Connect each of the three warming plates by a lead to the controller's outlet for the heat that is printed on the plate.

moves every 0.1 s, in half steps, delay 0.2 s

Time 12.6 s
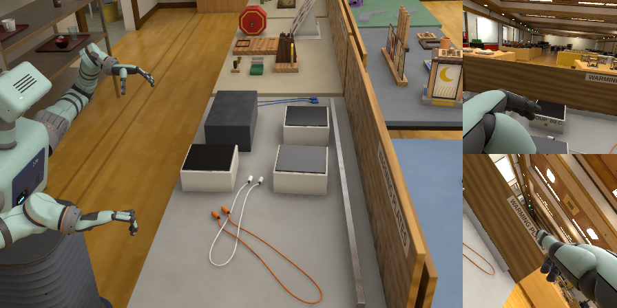C531 R431676456556582490583445511000t554581567i520568588m504571594e335649404 L416643607539560430409512460081t513510603i520411604m505411605e343671671

L501498504498498500500
L507498511496498501500e506506499
Re504504499 L515500520492496503500e514516498
L524504527489494506500e520526497
L530508532487492508500e526526495
L539514537483490510500e529534494
L549520538481490511500e539538489
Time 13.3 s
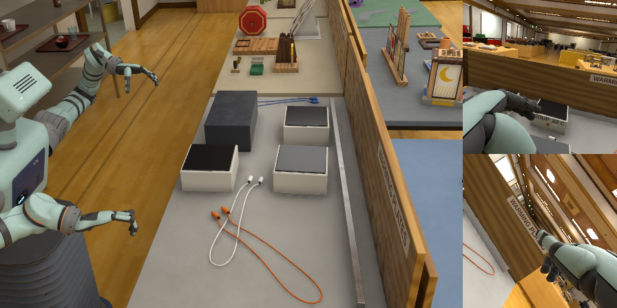C531 R431676456556582490583445511000t554581567i520568588m504571594e335649404 L420643611539556427410507457081t513510603i520411604m505411605e346674670

L559528533480492515500e549542486
L568538523480494519500e560540480
L576548512482496520500e571542473
L584552493485498522500e582538463
L589556468489502526500e593528454
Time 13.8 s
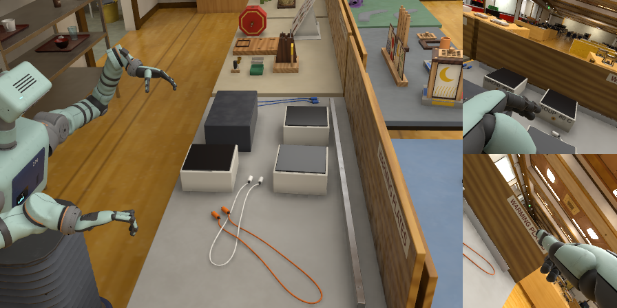C531 R431676456556582490583445511000t554581567i520568588m504571594e335649404 L435651620538548421414487451081t513510603i520411604m505411605e357685667

L591558442494508529500e600520445
L589566412498514531500e606512434
L583574378502520534500e609506419
L569576348509528535500e609494405
L548566328519532534500e603478394
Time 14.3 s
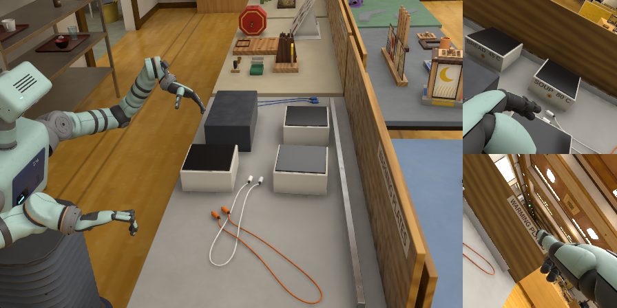C531 R431676456556582489583445511000t554581567i520568588m504571594e335649404 L459668608520548415418460459081t513510603i520411604m505411605e383692654

L529556323530532528500e596462387
L514544327539532521500e586446382
L502530342548530512500e571434380
L495516368553524503500e555422380
L492504392558518496500e537416384
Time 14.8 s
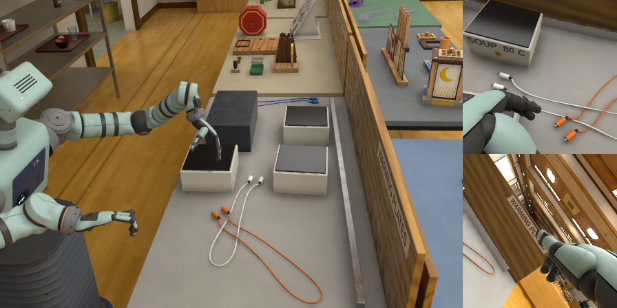C531 R431676456556582489583445511000t554581567i520568588m504571594e334649404 L471687563478566428423443471081t513510603i520411604m505411605e410684625

L493492418559514490500e522414388
L497488446555508489500e507422402
L498488472551502489500e497434418
L503488492547498488500e493446428
L506480503541496487500e488452441
